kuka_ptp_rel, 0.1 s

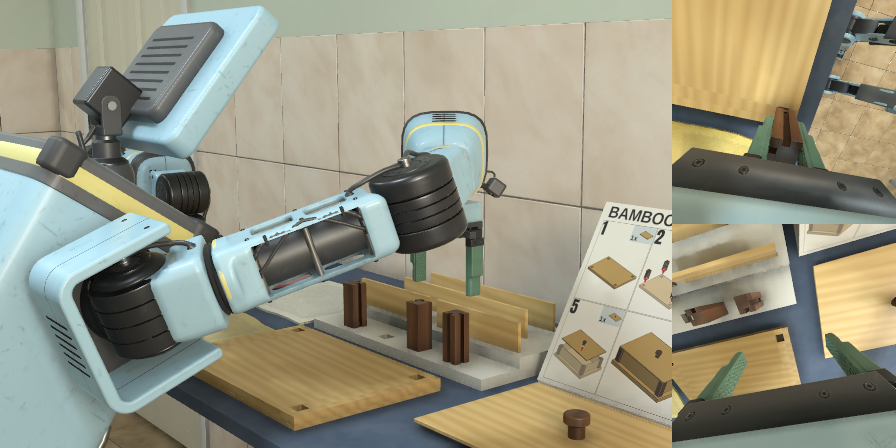R joints 145 31 -97 80 -73 97 -131, 588 -186 169, 0 0 -100, 0 -100 0, 110. L joints 141 46 -94 140 104 -86 4, 335 161 79, 0 0 -100, -100 -1 0, 30. Torso joints 293. Base. Camera -349 -1274 503, 56 81 -17, 82 -57 -2

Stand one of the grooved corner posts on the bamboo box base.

R: PTP_REL {A1 -0.01, A2 -0.03, A3 -0.01, A4 -0.05, A5 0.00, A6 0.00, A7 -0.02}
L: PTP_REL {A1 -0.37, A2 0.04, A3 -0.28, A4 0.08, A5 -0.57, A6 0.16, A7 0.03}
L: GRIP(0.0)
